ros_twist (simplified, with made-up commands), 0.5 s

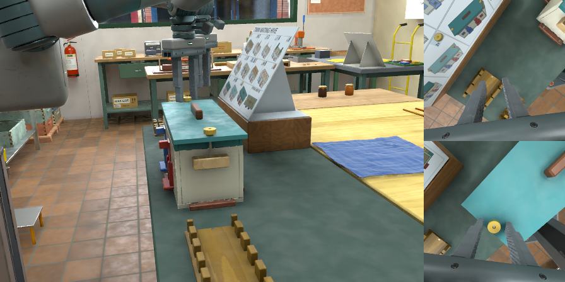R 457 25 183, 0 0 -100, -90 -44 0, 46. L 574 217 187, 0 0 -100, -81 -59 0, 33. Base. Camera 131 -1086 393, 32 90 -29, 94 -35 -3

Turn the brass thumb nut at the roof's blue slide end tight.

right_twist: {linear: {x: -0.004, y: -0.023, z: 0.109}, angular: {x: 0.00, y: 0.00, z: 0.24}}
right_gripper: {position: 0.086}
left_twist: {linear: {x: 0.000, y: 0.000, z: 0.000}, angular: {x: 0.00, y: 0.00, z: 0.00}}
left_gripper: {position: 0.033}
cmd_vel: {linear: {x: 0.000, y: 0.000}, angular: {z: 0.000}}
